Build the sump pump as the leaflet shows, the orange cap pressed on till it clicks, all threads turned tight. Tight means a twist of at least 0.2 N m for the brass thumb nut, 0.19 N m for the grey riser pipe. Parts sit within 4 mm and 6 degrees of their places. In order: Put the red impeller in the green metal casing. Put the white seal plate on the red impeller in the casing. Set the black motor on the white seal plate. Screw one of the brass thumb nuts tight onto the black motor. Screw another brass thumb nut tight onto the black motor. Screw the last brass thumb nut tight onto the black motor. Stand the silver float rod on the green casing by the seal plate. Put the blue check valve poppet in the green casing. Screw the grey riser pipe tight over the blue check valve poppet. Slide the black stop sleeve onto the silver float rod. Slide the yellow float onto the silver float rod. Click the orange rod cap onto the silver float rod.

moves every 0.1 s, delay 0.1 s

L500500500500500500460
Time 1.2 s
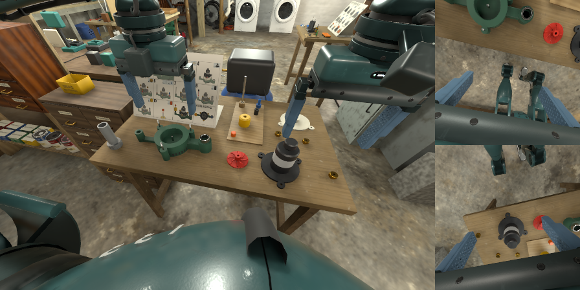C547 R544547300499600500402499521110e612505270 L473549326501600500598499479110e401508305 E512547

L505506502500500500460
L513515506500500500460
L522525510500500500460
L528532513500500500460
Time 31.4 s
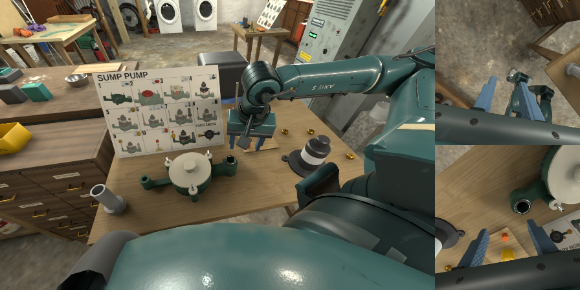C547 R523588333499599517401498510064e595532327 L377557249500600500567500574036e377530178 E469547

R554490507496503499500
R553490508496503500500
R553491508495503500500e525520455
R553490508495503500500
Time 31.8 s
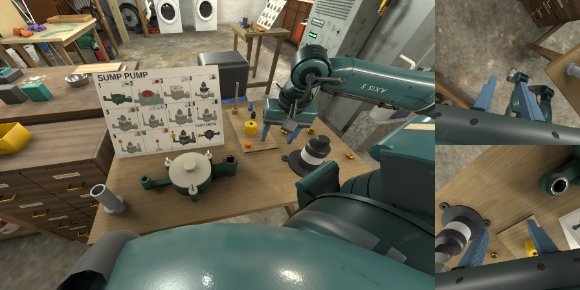C547 R546583337500599511401498514064e614539306 L377557249500600500567500574036e377530178 E469547

R553490508496502500500
R553490508496502499500
R553490507495503499500e510500471
R549492507496503500500e507490476
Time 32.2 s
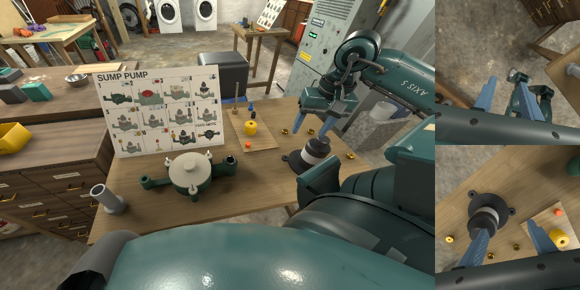C547 R569579340499600504402498518064e621546289 L377557249500600500567500574036e377530178 E469547

R537499506497502500500e506487481
R524505504498502499500e503489489
R511505502499501499500e501494496
R503502501
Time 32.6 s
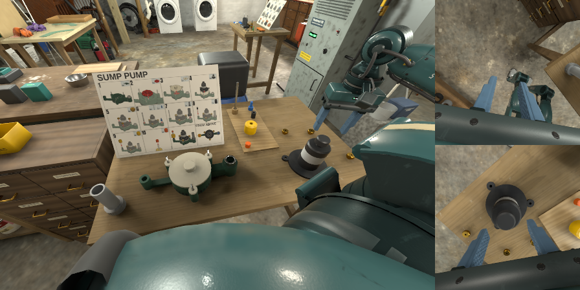C547 R583579342499600500402499521064e623542281 L377557249500600500567500574036e377530178 E469547

hold
hold
R500512501
R500524502
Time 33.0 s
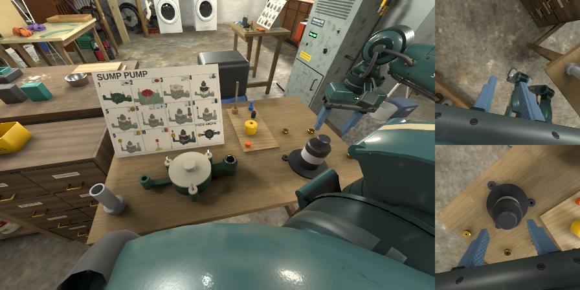C547 R583579342499600500402499521064e623541281 L377557249500600500567500574036e377530178 E469547

R500528501501500499500
R500526501
R500520500
R500513500
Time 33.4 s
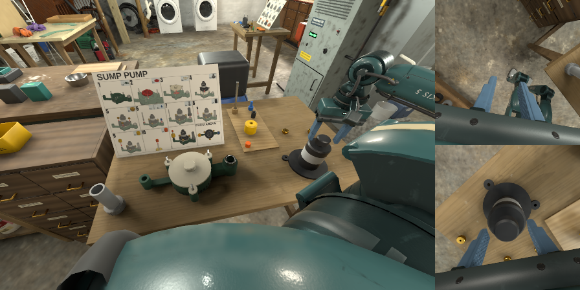C547 R583590343500600501402500521064e624540279 L377557249500600500567500574036e377530178 E469547

R500507500
hold
hold
R500499500500500500460
